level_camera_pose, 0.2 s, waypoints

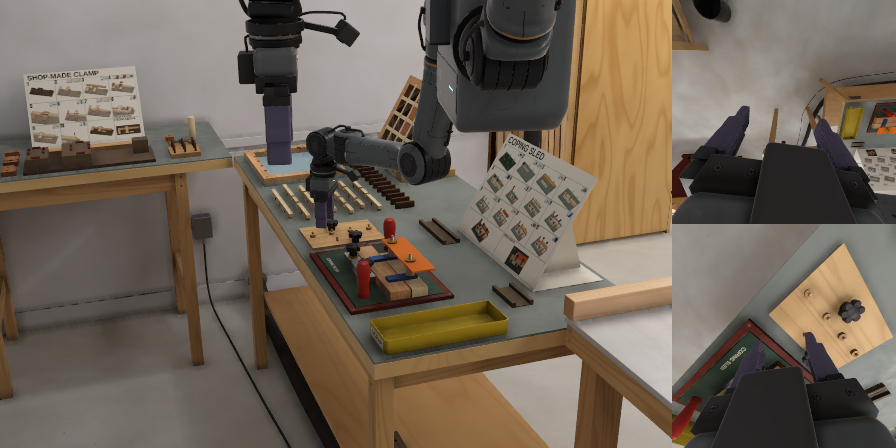R -49 799 2081, -1 100 0, 26 0 97, 58. L -77 290 1025, 0 100 0, -3 0 100, 94. Base. Camera 883, -1 36 93, 100 2 0
R488700770499600500526500597058 L481572506500600500497500600094 B500500500

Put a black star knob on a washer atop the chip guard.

R490703789500600501553500585058
